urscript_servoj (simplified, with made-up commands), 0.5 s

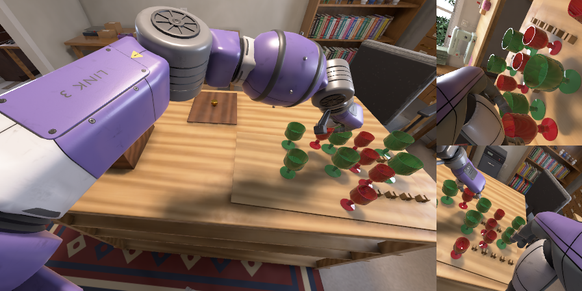R joints 90 112 -33 137 -81 71 -145, 345 -340 290, 0 0 -100, 100 0 0, 96, tips 15 -12 123, 21 106 124, 4 106 125, -13 107 122. L joints 126 1 -108 70 77 -34 -7, 623 -165 130, 49 9 -87, -18 98 0, 21, tips 15 -21 124, 15 -71 126, 6 -44 68, -10 -40 61. Torso joints 399. Base. Head 20 48. Camera 171 27 457, 63 23 -74, 34 -94 0
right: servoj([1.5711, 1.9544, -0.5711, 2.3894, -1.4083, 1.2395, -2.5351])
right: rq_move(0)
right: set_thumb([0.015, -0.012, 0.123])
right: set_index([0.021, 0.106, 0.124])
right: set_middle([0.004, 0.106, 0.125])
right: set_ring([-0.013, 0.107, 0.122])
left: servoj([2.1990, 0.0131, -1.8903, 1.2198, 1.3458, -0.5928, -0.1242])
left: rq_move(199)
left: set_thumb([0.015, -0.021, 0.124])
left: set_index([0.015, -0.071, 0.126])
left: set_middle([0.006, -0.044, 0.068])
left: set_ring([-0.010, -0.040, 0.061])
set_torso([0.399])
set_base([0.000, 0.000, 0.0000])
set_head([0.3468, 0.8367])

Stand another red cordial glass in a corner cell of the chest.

right: servoj([1.5694, 1.9538, -0.5745, 2.3921, -1.4125, 1.2372, -2.5324])
left: servoj([2.3952, 0.1853, -1.8477, 1.4299, 1.4416, -0.7179, -0.0826])
left: rq_move(239)
left: set_thumb([0.016, -0.035, 0.121])
left: set_index([0.017, -0.057, 0.123])
left: set_middle([0.006, -0.044, 0.063])
left: set_ring([-0.010, -0.041, 0.057])
set_torso([0.400])
